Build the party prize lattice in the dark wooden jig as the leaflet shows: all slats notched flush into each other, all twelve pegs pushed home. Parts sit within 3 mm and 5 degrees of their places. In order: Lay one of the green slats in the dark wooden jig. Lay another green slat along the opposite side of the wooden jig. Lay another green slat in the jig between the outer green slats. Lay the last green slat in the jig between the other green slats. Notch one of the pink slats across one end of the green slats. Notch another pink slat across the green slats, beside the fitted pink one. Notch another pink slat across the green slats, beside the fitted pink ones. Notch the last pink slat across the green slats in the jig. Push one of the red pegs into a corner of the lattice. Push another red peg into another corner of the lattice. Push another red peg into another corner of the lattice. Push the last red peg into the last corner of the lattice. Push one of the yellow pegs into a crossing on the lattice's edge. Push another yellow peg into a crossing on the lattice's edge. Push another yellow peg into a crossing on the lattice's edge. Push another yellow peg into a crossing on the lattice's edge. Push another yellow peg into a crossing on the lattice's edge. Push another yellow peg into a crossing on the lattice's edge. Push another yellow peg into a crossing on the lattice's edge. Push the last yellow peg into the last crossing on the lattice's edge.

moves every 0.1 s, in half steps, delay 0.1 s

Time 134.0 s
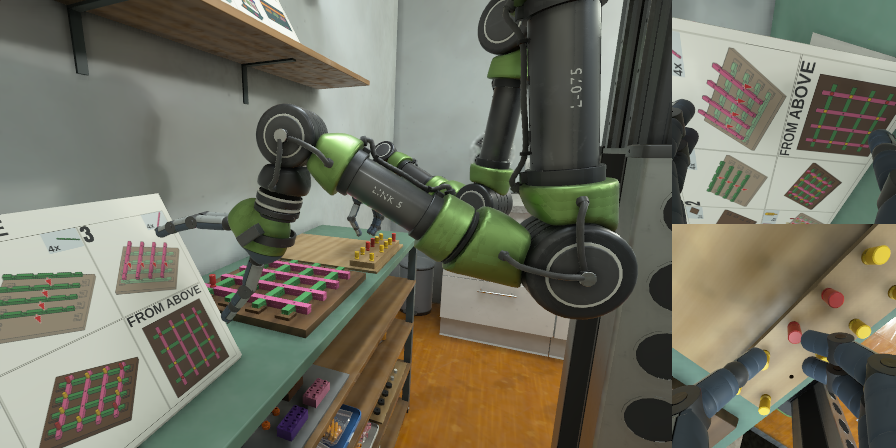C512 R523565515500600499590500544026t500478645i512521646m488521647e588534456 L452545368419556517555583488126t500575645i512426647m488426647e565533344

hold
hold
hold
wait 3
R501498496
hold
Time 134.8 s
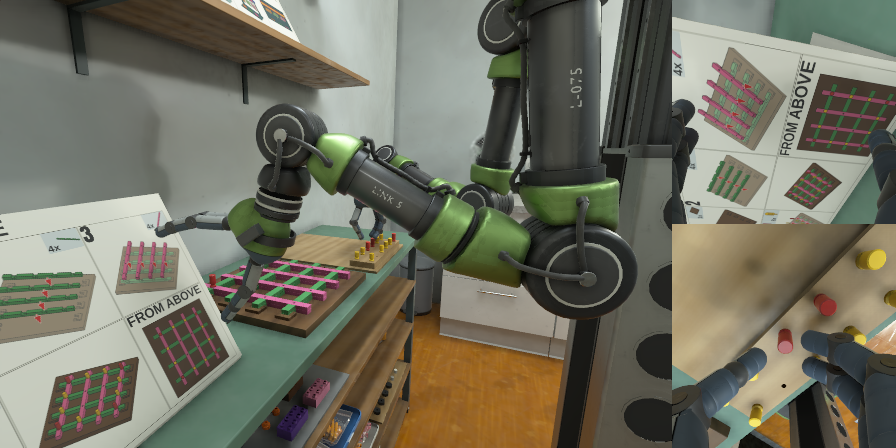C512 R524567516500600500590500544026t500478645i512521646m488521647e588534456 L452545368419556517555583488126t500575645i512426647m488426647e565533344

hold
hold
R501516499t500504500i500497500m500495500
R501530499t500505500i500496500
R501538499m500494500
R501536499t500505500i500496500m500494499
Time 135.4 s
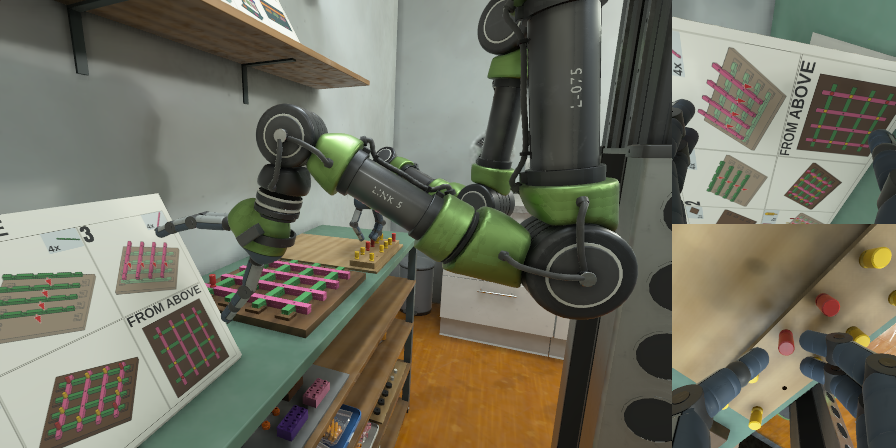C512 R524569516501600500590500544021t500481645i512519646m488518647e589534456 L452545368419556517555583488126t500575645i512426647m488426647e565533344

R501524499501500501500t500505500i500496500m500494500
Rt500505500i500496500m500495500
Rt500505500i500496500m500495500
R501496499t500505500i500496500m500495500
R500480500t500501500i500496500m500494500
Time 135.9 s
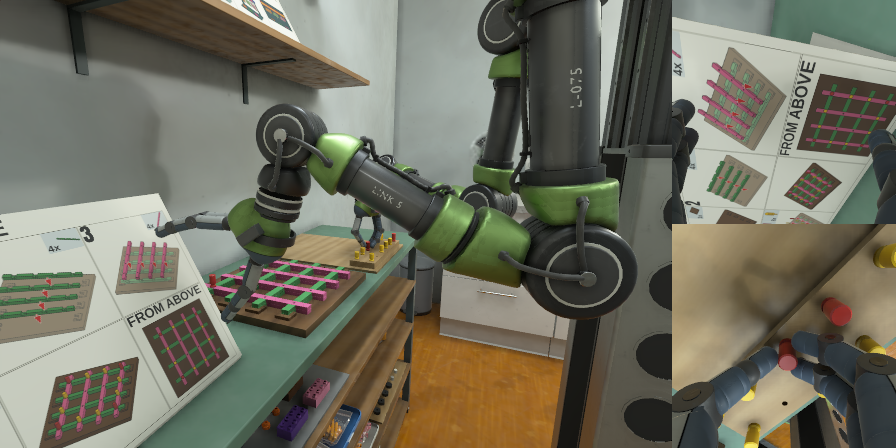C512 R524574516500600500590500543008t500487645i512514646m488511647e590534454 L452545368419556517555583488126t500575645i512426647m488426647e565533344

R498460496t500499500i500496501m500500499
R490442478500498500500t500503499i500499500m500497499
R480434450t500508497i500498499m500496498
R466450415501496499500t500509496i500498498m500495498
R454472389501494499500t500506497m500496498
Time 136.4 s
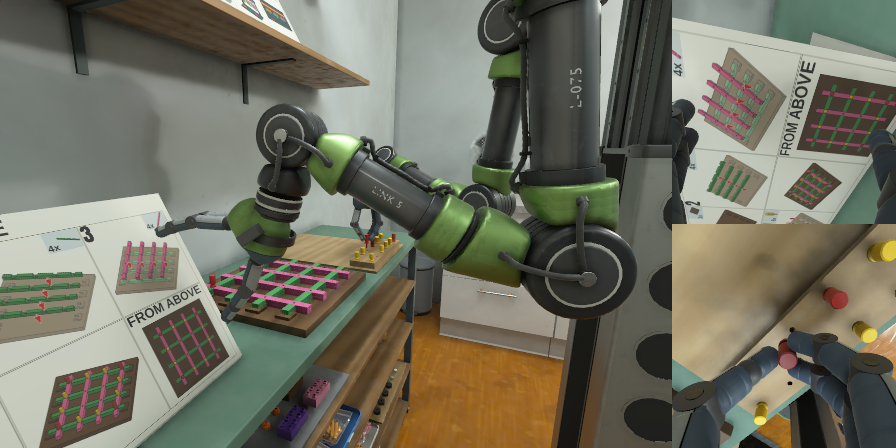C512 R523566513500600500590500544004t500489646i512512647m488509647e589534455 L452545368419556517555583488126t500575645i512426647m488426647e565533344

R445488373500494497500t500505498i500495498m500496498
R442496367500494497500t500504499
R443498366500494497500
R443500366501494499500t500506498i500494498m500495498
R443500366501494499500
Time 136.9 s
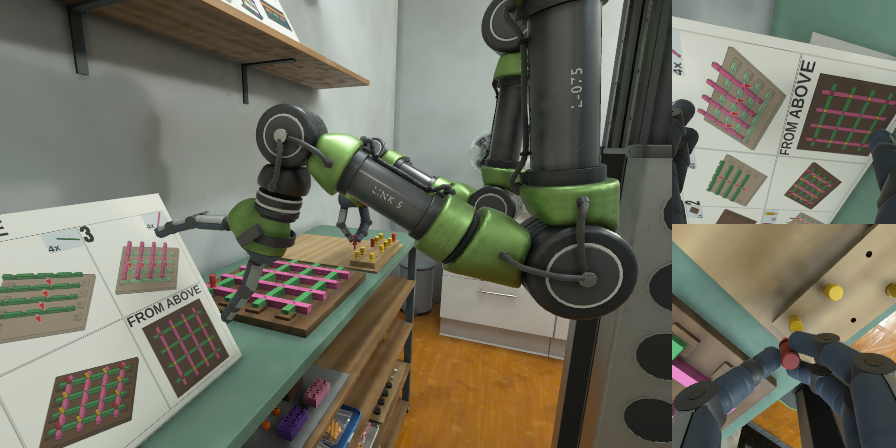C512 R512563488503600502588497548003t500490645i512512647m488508646e593534449 L452545367419556517555583489126t500575645i512426647m488426647e565533344

R442498364501492499500
R442498364i500494497
R442498364501494499500
R442500364500494497500
R442500364500492497500
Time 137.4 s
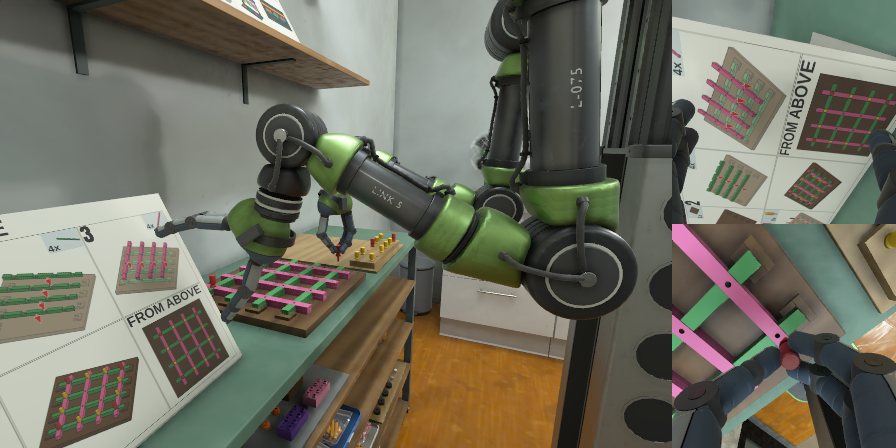C512 R500563460505600504585494552002t500491645i512512646m488508646e591534449 L452545368419556517555583488126t500575645i512426647m488426647e565533344

R440498366
R442498367500494500500
R443498368501494499500
R446498371501492499500
R451500384
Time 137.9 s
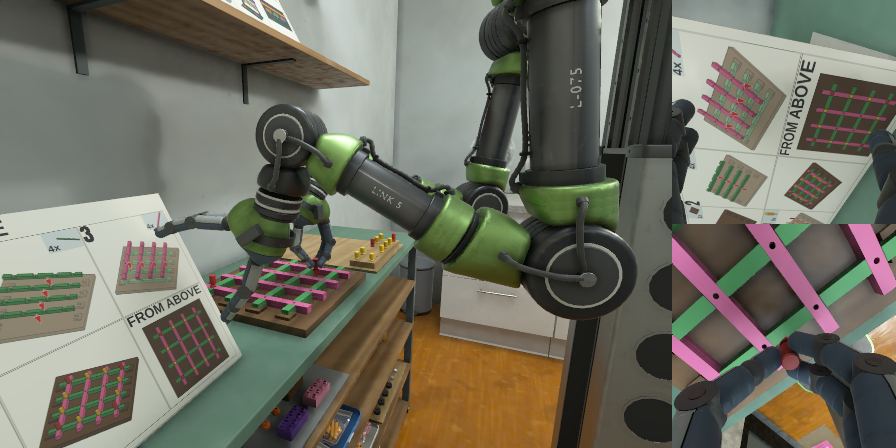C512 R487563433507600505583492555002t500491645i512512646m488508646e579533447 L452545367419557517555583489126t500575645i512426647m488426647e565533344

R458504400499496499500
R471512431499496499500
R484518458
R495516482i500495498m500496499
Rt500504498i500496498m500497499
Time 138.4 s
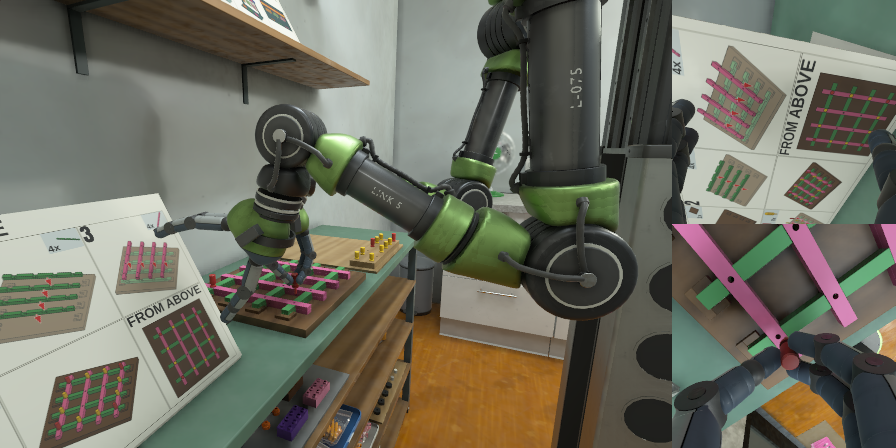C512 R479565414508599506581490558002t500491645i512512646m488508646e569531441 L452545367419557517555582489126t500575645i512426647m488426647e565533344

R501504499i500496499
hold
hold
hold
hold
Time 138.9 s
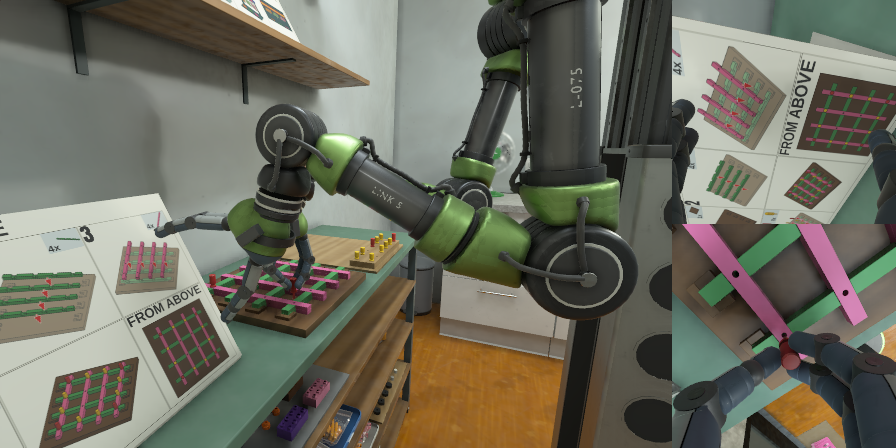C512 R478566413508600505581490559003t500490645i512512646m488508647e569531441 L452545367419556517555583489126t500575645i512426647m488426647e565533344

hold
R503498503
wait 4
R503502500501500501500
R501508499502500504500
R503510497
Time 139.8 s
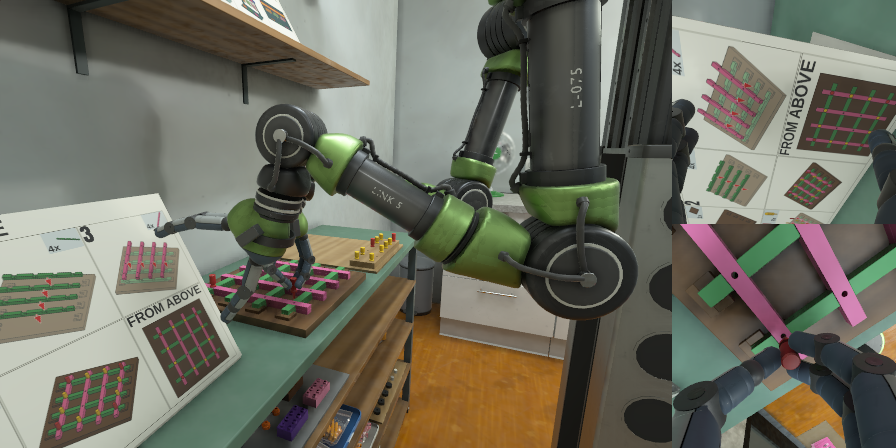C512 R478566413508600506581490558003t500490645i512512646m488508647e569531441 L452545367419556517555583489126t500575645i512426647m488426647e565533344

R503508500
R503506500
R501508501
R503510500
R503512500t500503499i500495498
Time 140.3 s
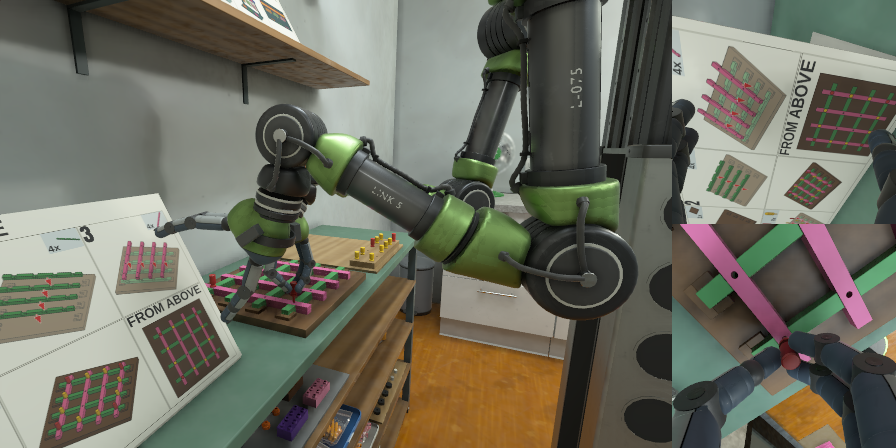C512 R478568413506600506581491558003t500490645i512512646m488508647e570531441 L452545367419556517555583489126t500575645i512426647m488426647e565533344

R503512500
R501512501
R501514501
R501514501
hold
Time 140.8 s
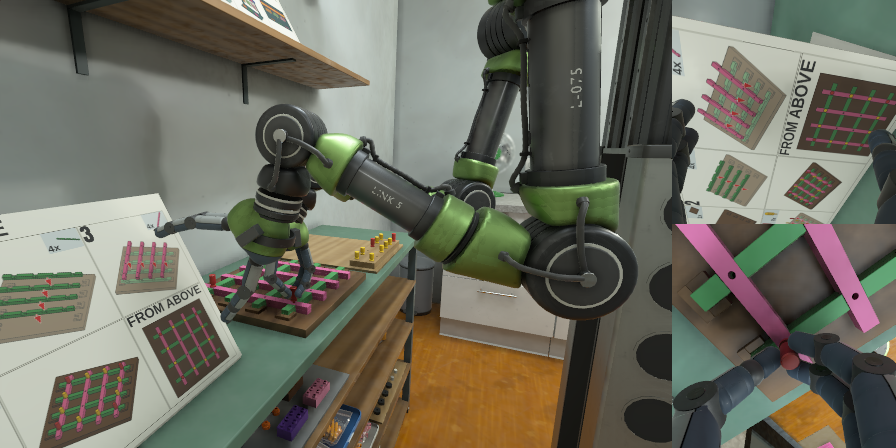C512 R478571413506600506581491558003t500490645i512512646m488508647e571531442 L452545367419556517555583489126t500575645i512426647m488426647e565533344

hold
hold
Ri500496498m500498499
Rt500501500i500498500m500499500
Rt500499500i500501500m500501500
Rt500498500i500502500m500502500
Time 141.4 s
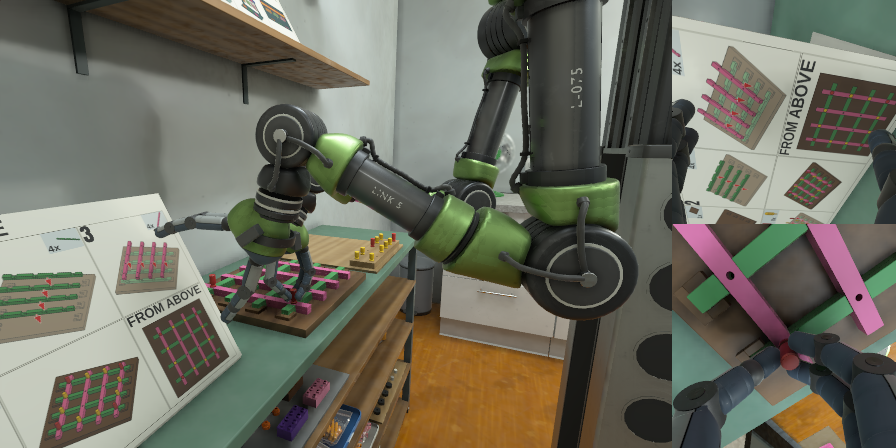C512 R478572413506600506581491558003t500490645i512512646m488509647e571531442 L452545367419556517555583489126t500575645i512426647m488426647e565533344

Rt500497500i500503500m500504500
Rt500496500i500505500m500505500
Rt500490500i500511500m500513500
Ri500508500m500511500
Ri500504500m500507500
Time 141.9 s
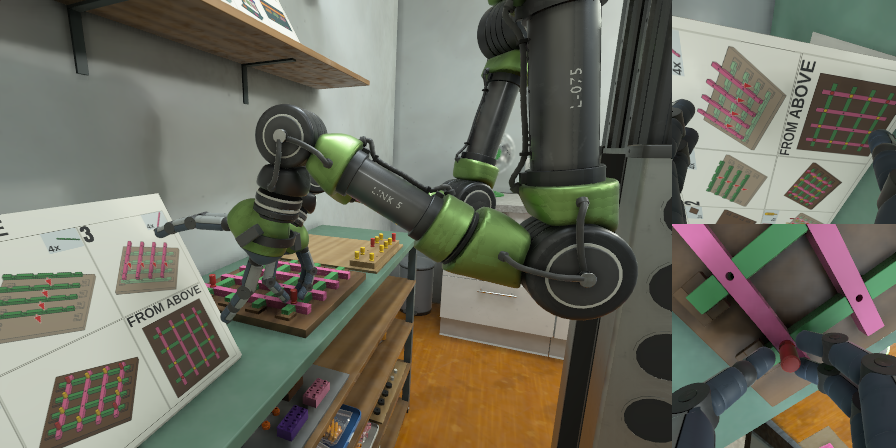C512 R478572413506600506581491558018t500483645i512520646m488517646e571531442 L452545367419557517555583489126t500575645i512426647m488426647e565533344

hold
R503496500i500499500
R503480500
R504462504
R516452530500502500500
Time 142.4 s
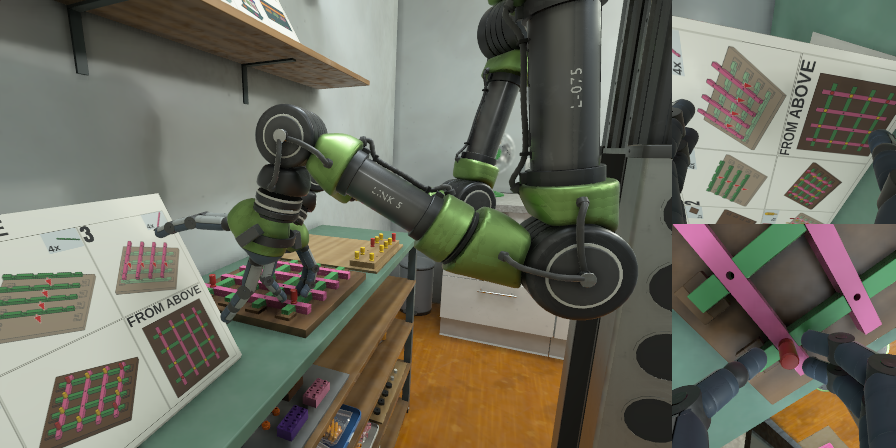C512 R479571413506600506581491558026t500478645i512521646m488521646e571531442 L452545367419556517555583489126t500575645i512426647m488426647e565533344

R529454564499504501500
R545468597499506501500
R554482616499508501500
R559494626499508501500
R561498627499508501500
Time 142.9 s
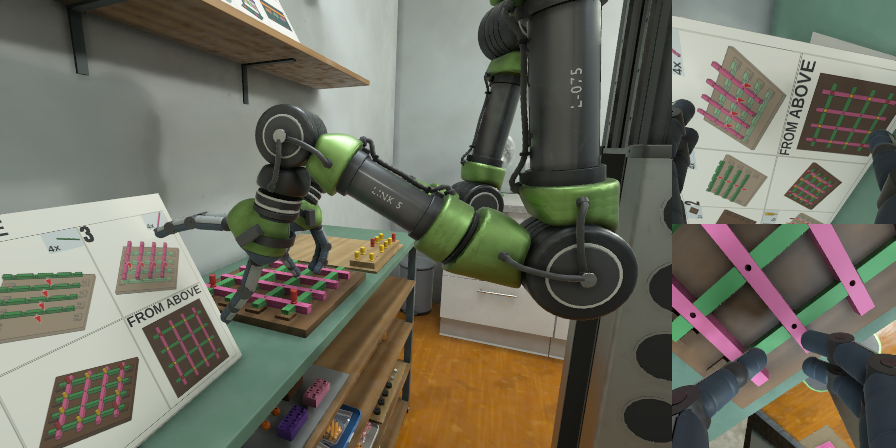C512 R486564429505600505583493556026t500478645i512521646m488521646e577533445 L452545367419556517555583489126t500575645i512426647m488426647e565533344

R559500629499508501500
R561500630499510501500
R561500630499510501500
R561498630501508501500
R559498629501508501500
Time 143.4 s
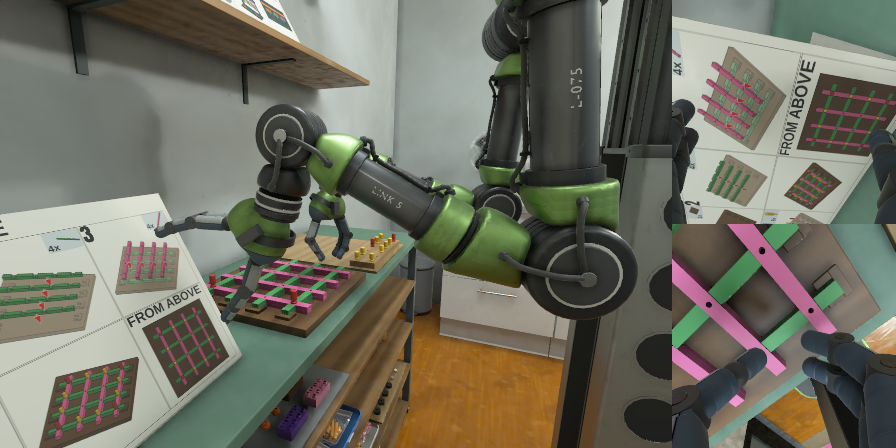C512 R497564456504600502586495550026t500478645i512521646m488521646e590534449 L452545367419556517555583489126t500575645i512426647m488426647e565533344

R559498629501508501500
R559500629499508501500
R561500630499508501500
R561500630499508501500
R561500630500510503500
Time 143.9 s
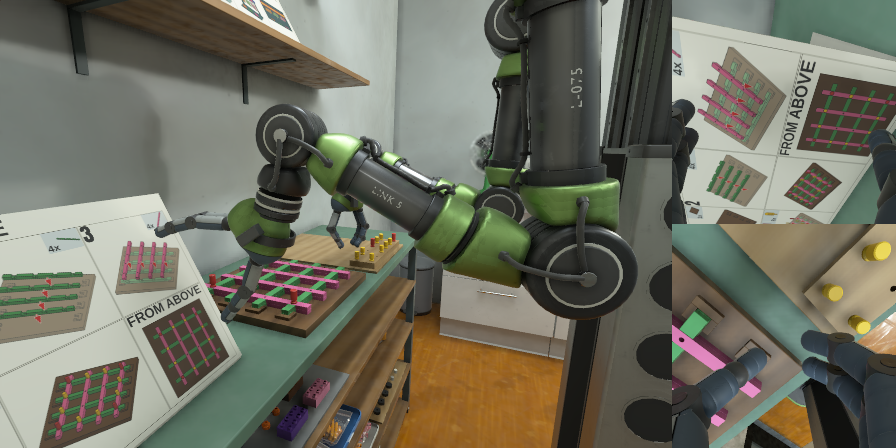C512 R509564483502600501589497545026t500478645i512521646m488521646e594534448 L452545368419556517555583489126t500575645i512426647m488426647e565533344

R561500630501510501500
R561500630501508501500
R559498629500508500500
R558498624499508501500
R551500613499508501500
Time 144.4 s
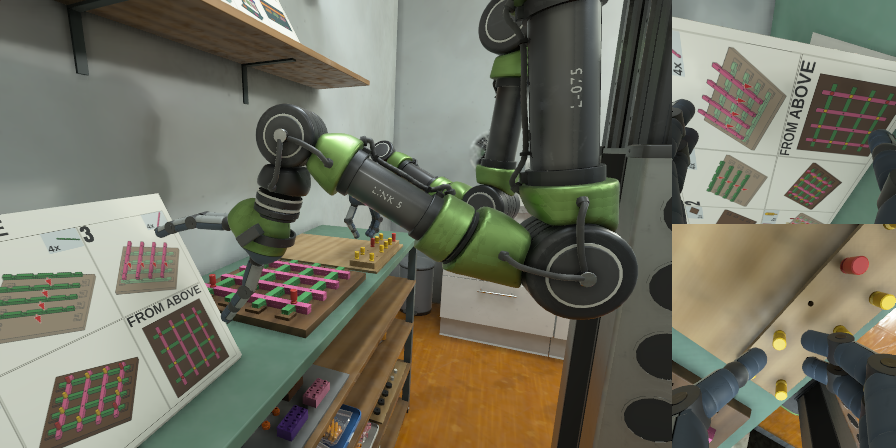C512 R522564510501600500592499540026t500478645i512521646m488521646e591534452 L452545368419556517555583488126t500575645i512426647m488426647e565533344

R546504598
R533512570500504500500
R522518544
R512516522503502500500
hold
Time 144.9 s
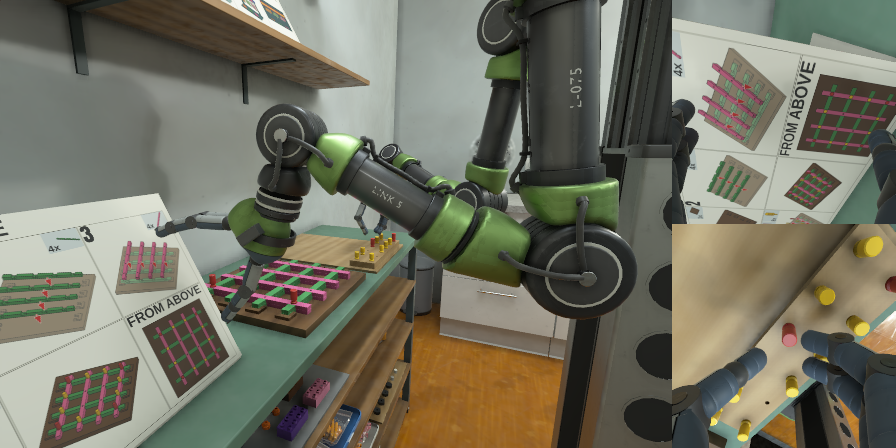C512 R529566526500600499593501536026t500478645i512521646m488521646e587533461 L452545368419556517555583488126t500575645i512426647m488426647e565533344

hold
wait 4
R500498497
hold
hold
hold
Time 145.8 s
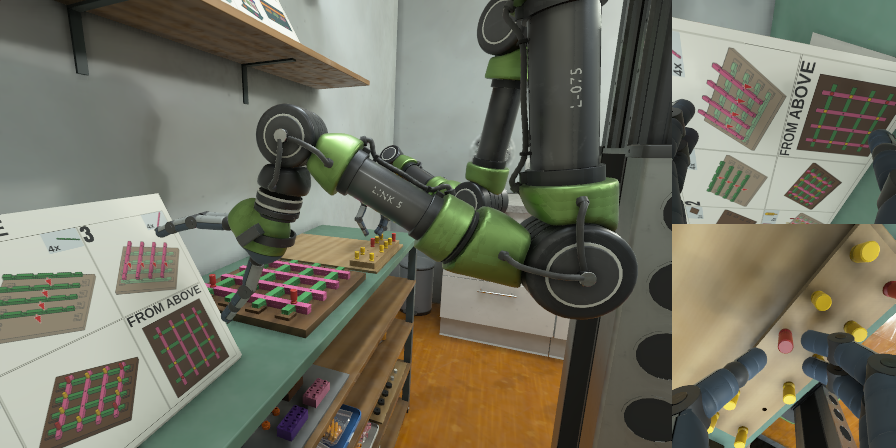C512 R529567527500600500593500536026t500478645i512521646m488521646e587533461 L452545368419556517555583488126t500575645i512426647m488426647e565533344

R501516499t500503500i500497500m500497500
R503532497t500504500i500496500m500495500
R503540497t500504500i500496500
R503534497t500504500i500496500m500495500
R501522499t500504500i500496500m500495500
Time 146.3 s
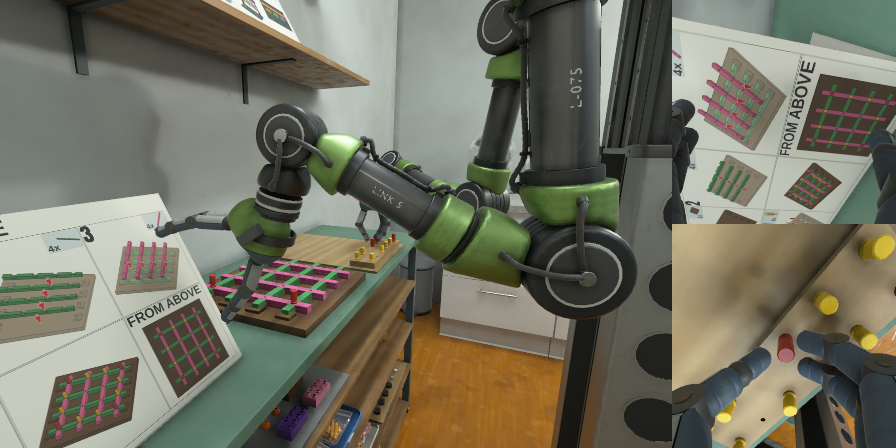C512 R529572527500600500593500536018t500482645i512518646m488517646e588533460 L452545368419556517555583488126t500575645i512426647m488426647e565533344

Rt500504500i500496500m500495500
Rt500504500i500496500m500495500
R501496499t500504500i500496500m500495500
R501482499t500504500i500496500m500495500
R497464497t500505500i500496500m500495500
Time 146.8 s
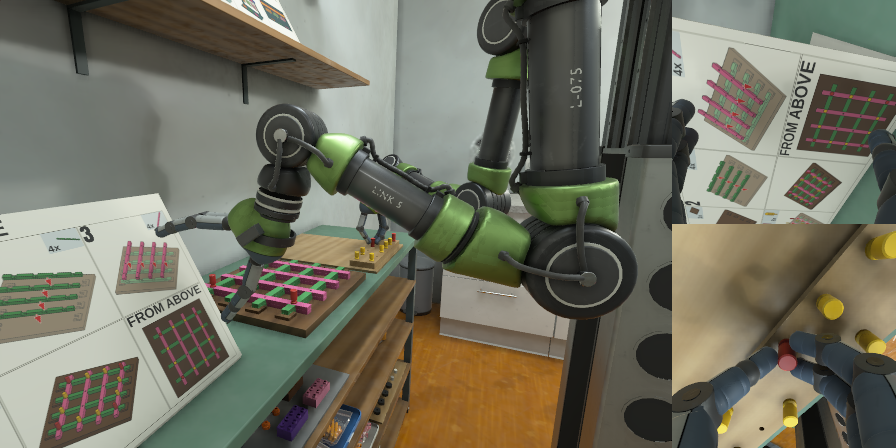C512 R529574527500600500593500536007t500487645i512512646m488511647e588534459 L452545368419556517555583488126t500575645i512426647m488426647e565533344

R484446491t500499500i500496500m500500499
R466436478499500499500t500501499i500499500m500498499
R437448462500500497500t500505498i500498499m500495498
R411470447t500509497i500497498m500493498
R393488436501500496500t500507497m500495498
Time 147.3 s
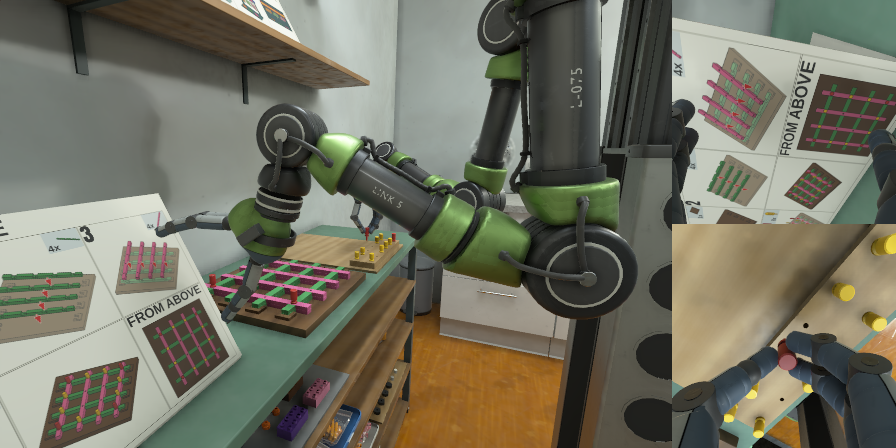C512 R523564523501600500593499536004t500488645i512510647m488509647e586533461 L452545368419556517555583488126t500575645i512426647m488426647e565533344

R386494432t500505498m500495498
R384496431503500497500
R384498431501500499500t500505498m500495498
R384498431501500499500t500506498i500495499m500494498
R384498431501500499500t500507497i500495498
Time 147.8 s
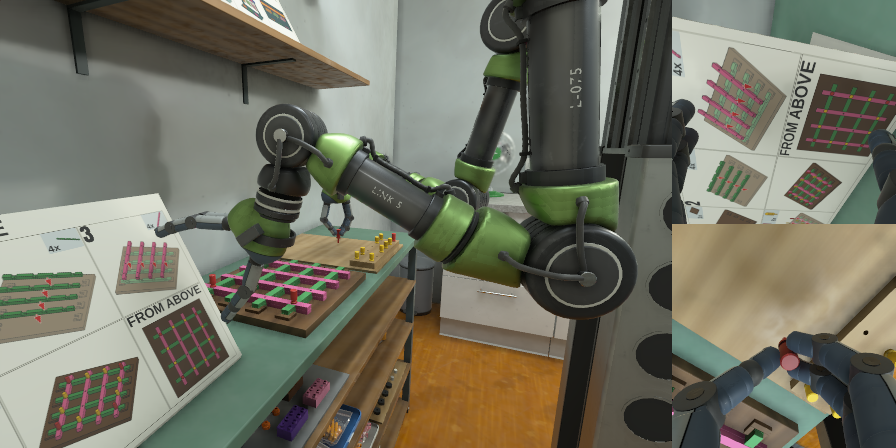C512 R499563510504600501593496536003t500490645i512511646m488509647e578532462 L452545368419556517555583488126t500575645i512426647m488426647e565533344

R384498431501500499500
R384498431501500499500
R384498431501500499500
R386498432501500499500
R389496435501500499500
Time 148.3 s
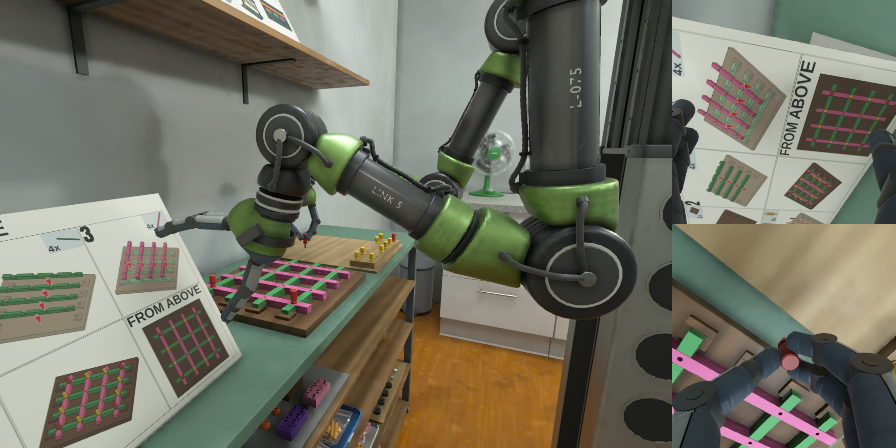C512 R474563496507600502593493536002t500490645i512510646m488509647e564528464 L452545368419556517555583488126t500575645i512426647m488426647e565533344

R393496436501500499500
R405500444501500499500
R421504453501500499500
R447512469
R469518480
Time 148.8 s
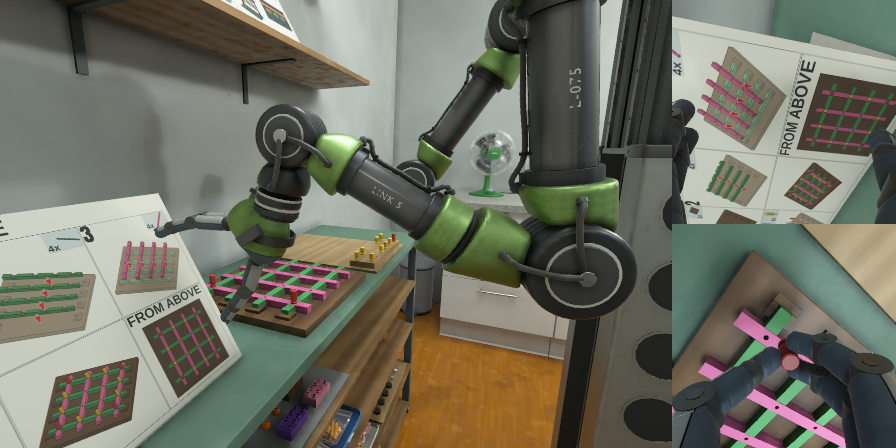C512 R454564484509600503593490536002t500490645i512510646m488509647e548521463 L452545367419557517555582489126t500575645i512426647m488426647e565533344

Rt500505498
R498508496t500504499i500497499m500495498
hold
hold
hold
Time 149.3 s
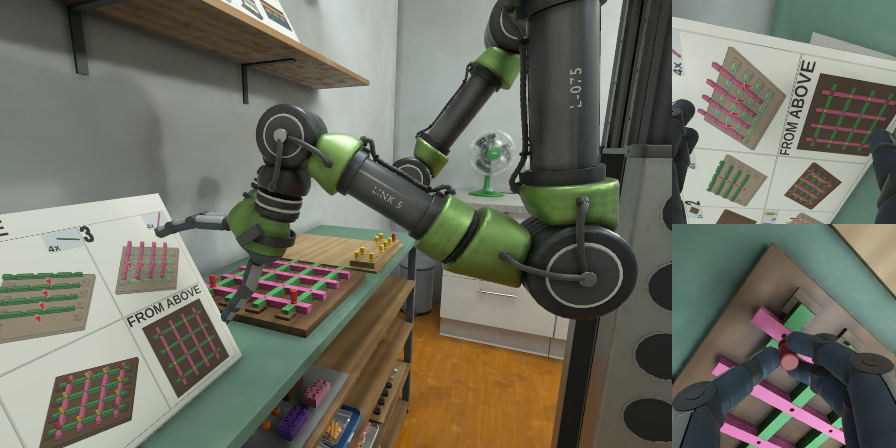C512 R451566482509600503593490536003t500489645i512510646m488509647e545519462 L452545367419556517555583489126t500575645i512426647m488426647e565533344

hold
R503502500499500501500
R504506498499500504500
R504508498
R504506498
R503506500
R503506500
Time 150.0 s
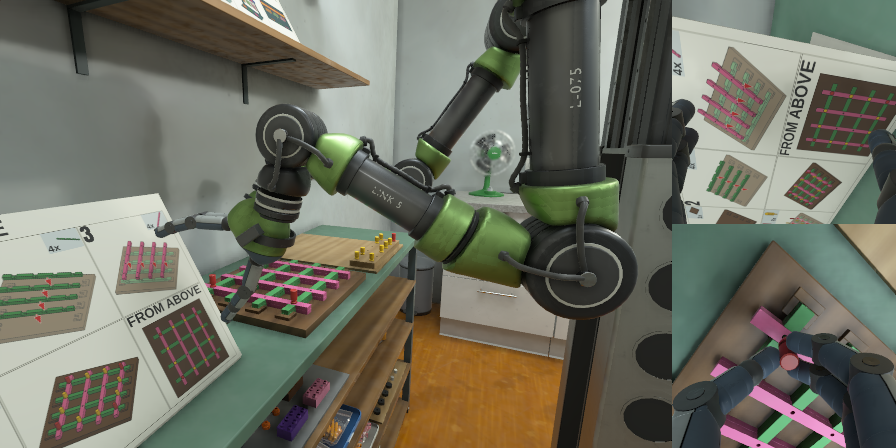C512 R452567482507600503593492536003t500489645i512510646m488509647e546520462 L452545367419556517555583489126t500575645i512426647m488426647e565533344

R503508500
R501510499
R500512500
R501512499
R503512500
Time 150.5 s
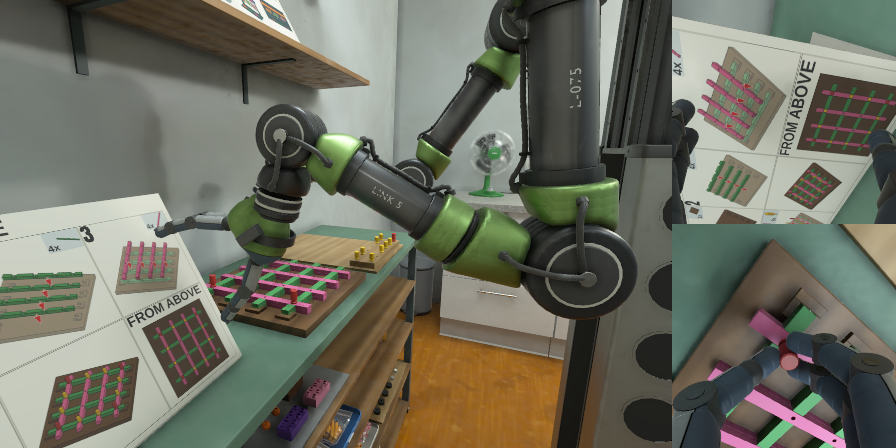C512 R452570482507600503593492536003t500489645i512510646m488509647e547520462 L452545367419556517555583489126t500575645i512426647m488426647e565533344

R503512500
hold
R500504500
hold
hold
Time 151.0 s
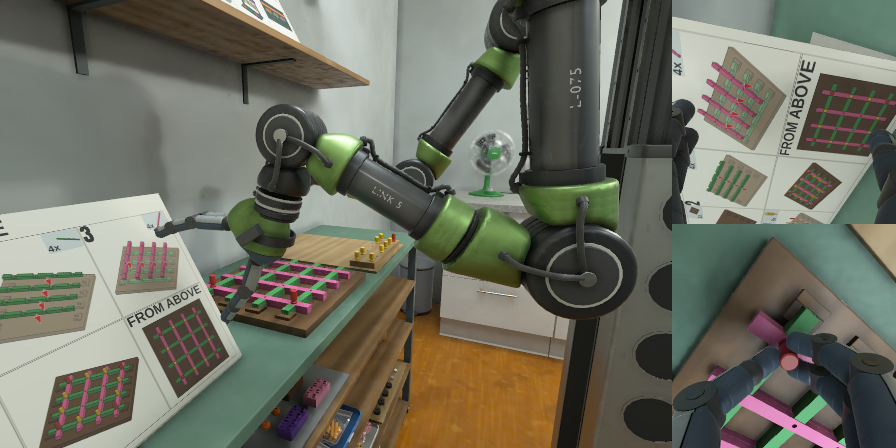C512 R452572482507600503593492536003t500490645i512510646m488509647e547520462 L452545367419556517555583489126t500575645i512426647m488426647e565533344

R503500500
hold
Rt500503498i500498499m500497498
Rt500497499i500503499m500503499
Rt500491500i500508500m500510500
